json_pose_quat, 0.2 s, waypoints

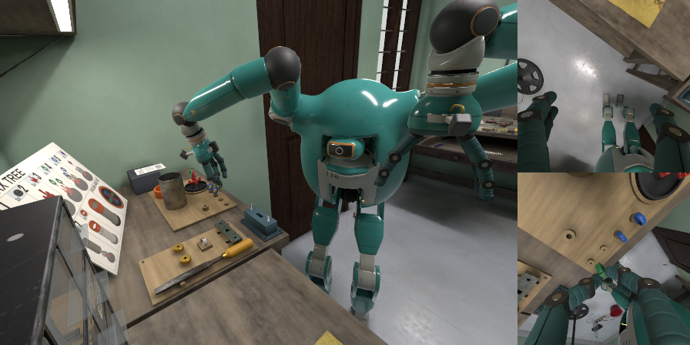R 336 -384 99, -24 17 -96, -94 -30 18, 10, tips 0 -10 146, 12 9 147, -12 27 146. L 481 160 216, 0 0 -100, 0 -100 0, 126, tips 0 75 145, 12 -74 147, -12 -74 147. Base. Camera 938 59 415, -83 -41 -38, -41 91 -8
{"right": {"position": [0.336, -0.384, 0.099], "rotation": [0.003, 0.792, -0.593, -0.148], "gripper": 0.010, "thumb": [0.000, -0.010, 0.146], "index": [0.012, 0.009, 0.147], "middle": [-0.012, 0.027, 0.146]}, "left": {"position": [0.481, 0.160, 0.216], "rotation": [0.001, 1.000, 0.001, 0.000], "gripper": 0.126, "thumb": [0.000, 0.075, 0.145], "index": [0.012, -0.074, 0.147], "middle": [-0.012, -0.074, 0.147]}, "base": [0.000, 0.000, 0.000]}

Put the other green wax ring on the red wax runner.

{"right": {"position": [0.314, -0.459, 0.109], "rotation": [-0.038, 0.587, -0.795, -0.147], "gripper": 0.000, "thumb": [0.000, -0.001, 0.142], "index": [0.012, -0.004, 0.141]}, "left": {"rotation": [0.000, 1.000, 0.001, 0.000]}, "base": [-0.001, 0.000, 0.000]}
